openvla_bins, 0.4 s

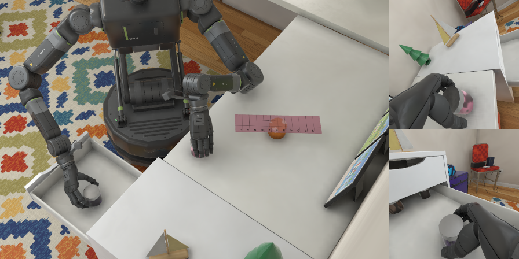R -393 247 1787, 65 57 49, -19 76 -62, 79, tips 15 0 125, 21 94 126, 4 94 125, -13 94 122, -28 96 107. L 13 48 1635, 10 58 81, -3 -81 58, 79, tips 15 1 125, 21 -94 126, 4 -94 126, -12 -94 122, -28 -96 107. Camera 2121, -1 -58 -81

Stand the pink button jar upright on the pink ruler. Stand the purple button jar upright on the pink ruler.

128 128 129 128 128 128 154 128 138 128 128 119 128 127 118 128 128 118 128 128 121 129 128 128 128 128 128 128 155 128 119 128 128 137 128 128 138 128 128 138 128 128 137 130
